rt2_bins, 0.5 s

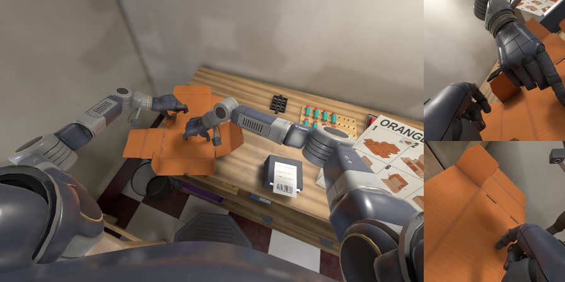R 466 112 16, 11 1 -99, -7 100 1, 59, tips 15 -5 124, 15 95 125, 6 44 73, -10 41 64, -21 40 58. L 559 195 54, 19 -44 -88, -17 87 -47, 30, tips 16 -16 107, 16 -78 107, 6 -43 74, -10 -40 66, -21 -39 60. Base. Head 6 59. Camera 97 7 632, 51 5 -86, 10 -99 0

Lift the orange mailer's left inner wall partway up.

0 128 128 128 128 128 128 107 128 128 128 128 128 128 128 128 128 128 128 128 128 128 128 96 181 158 147 137 121 175 128 128 129 128 128 128 128 128 128 128 128 128 128 128 128 128 128 128 128 128
